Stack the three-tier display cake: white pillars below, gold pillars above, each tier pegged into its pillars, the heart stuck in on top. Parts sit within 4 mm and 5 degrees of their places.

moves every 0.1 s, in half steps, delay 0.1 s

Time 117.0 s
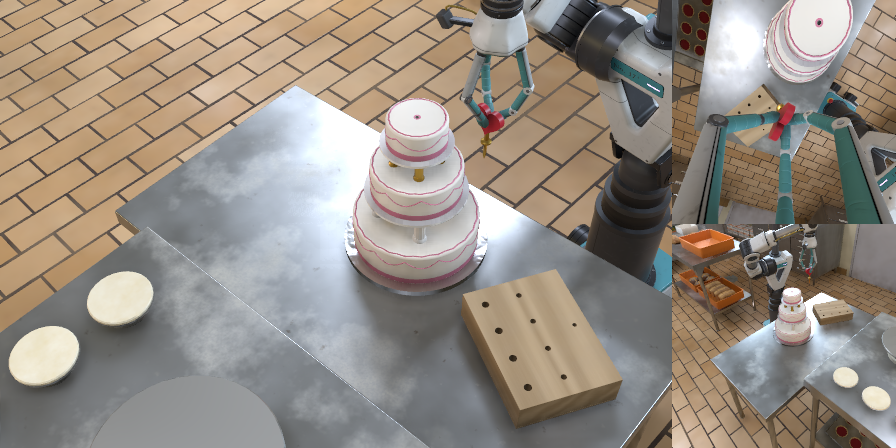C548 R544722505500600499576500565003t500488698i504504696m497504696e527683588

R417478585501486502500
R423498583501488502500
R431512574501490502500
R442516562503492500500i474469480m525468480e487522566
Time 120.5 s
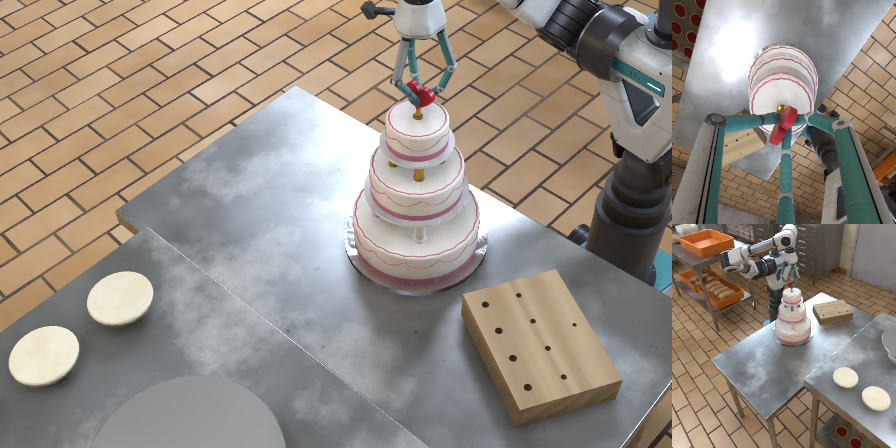C548 R521735528502600500569498573002t500490695i503505696m497505696e519694611

R501506502t500500501i500500501m500500501
R501502502t500499500i501500500
R501500502t500498500i501500500m499500500
R504492502t500499499i501500499
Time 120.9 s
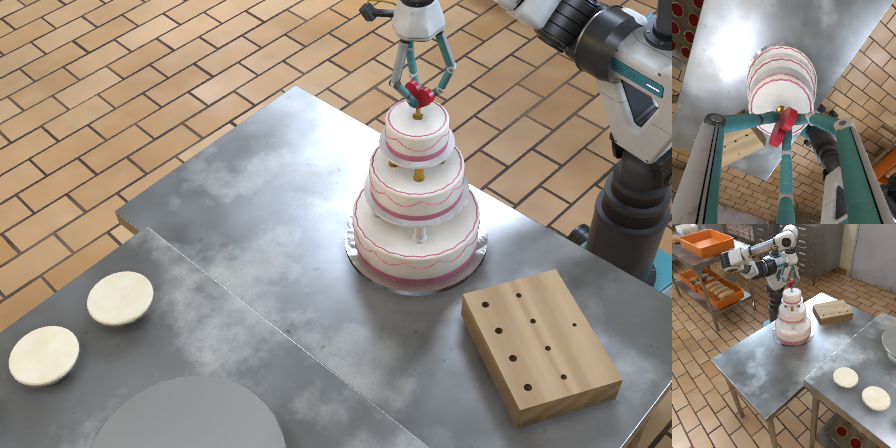C548 R521735528503600501569497573008t500487696i506507697m495507698e519694611

R506488500t500498500m499500499
R504474499t500491502i509504501m490504501
R504456499t500488503i511504502m488504502
R507430502t500492502i510503502m489503501
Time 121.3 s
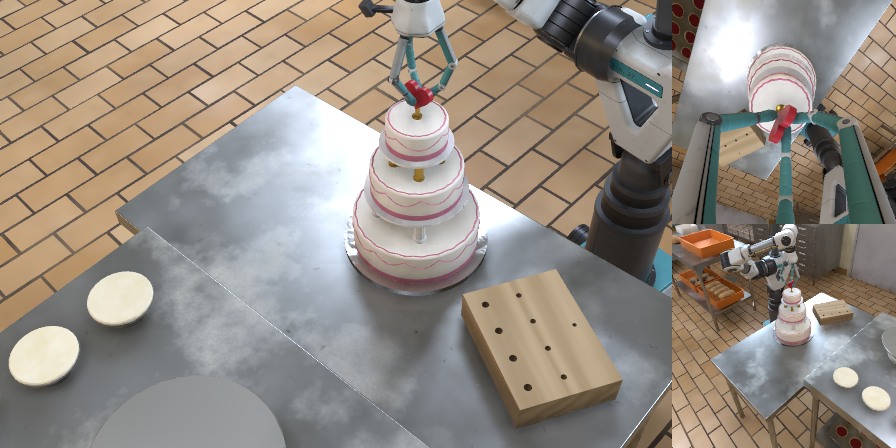C548 R521732528503600501569497573025t500477698i514510698m486510698e520693610

R512414505t500496501i507502501m493502501
R525416518t500493501i510504501m491504501e527464501
R541434533t500487501i513507501m488507501e532462523
R562464552t500485500i514508500m486508500e527478551
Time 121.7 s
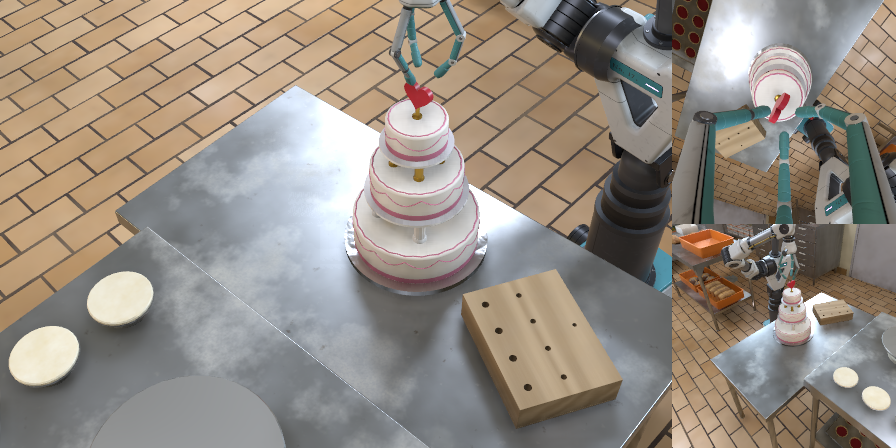C548 R524718531503600501569497573049t500467700i526515699m474515700e525686610

R575492565t500491500i510505500e516498565
R574510563t500497500e507512567
R563516554m498501500
R548512538
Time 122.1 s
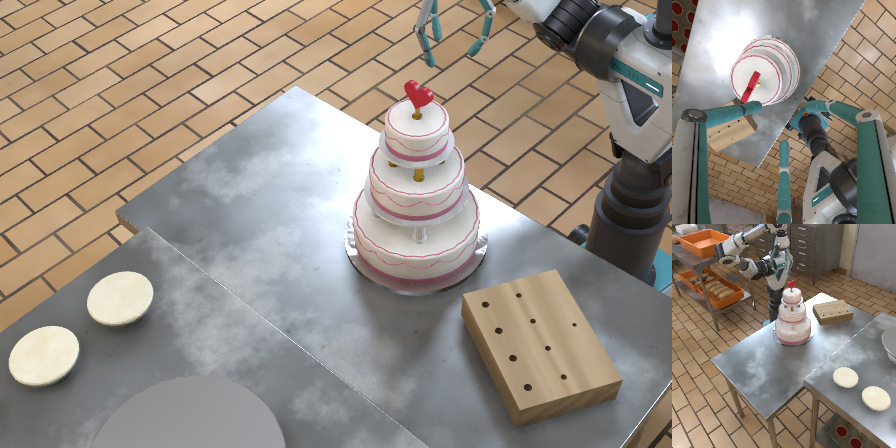C548 R536718541502600501569498573069t500458700i536520699m465521699e527686620

R533508524
R519504513
hold
hold
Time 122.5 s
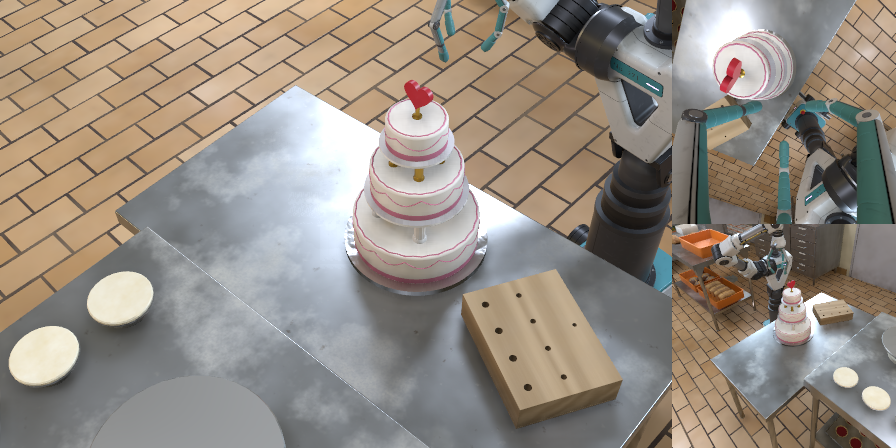C548 R539720545503600501569498573070t500458700i536520699m465521699e528687623

hold
hold
hold
hold
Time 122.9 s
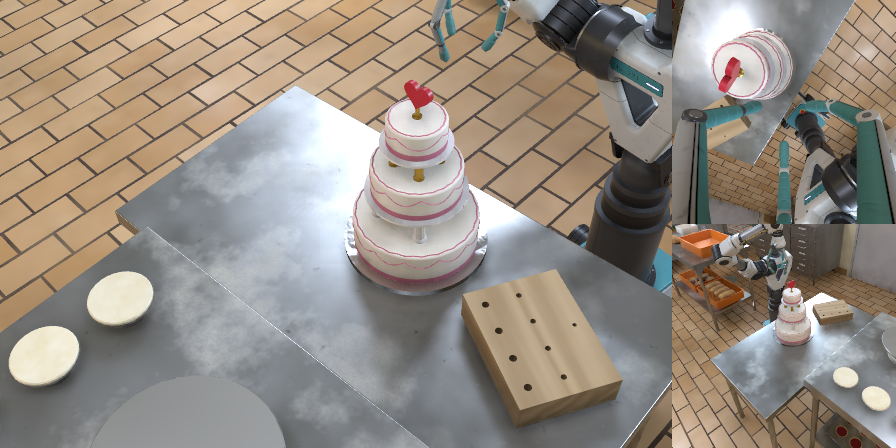C548 R539720545503600501569497573070t500458700i536520699m465521699e527687623

hold
hold
hold
hold
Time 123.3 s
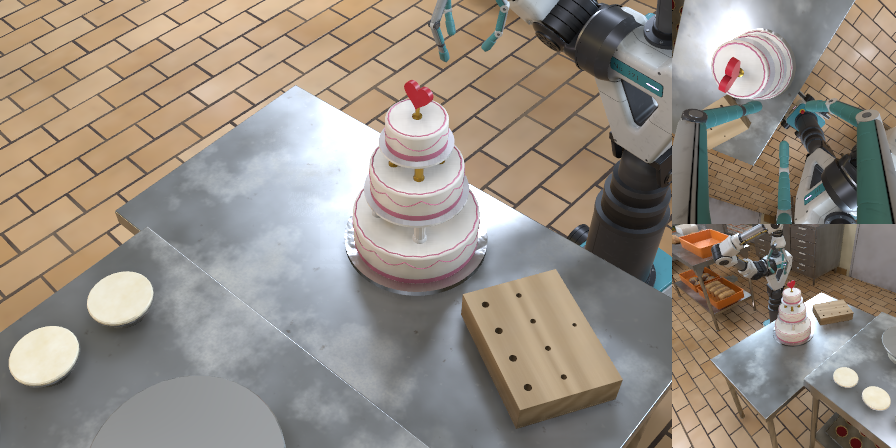C548 R539720545503600501569497573070t500458700i536520699m465521699e527687623

done
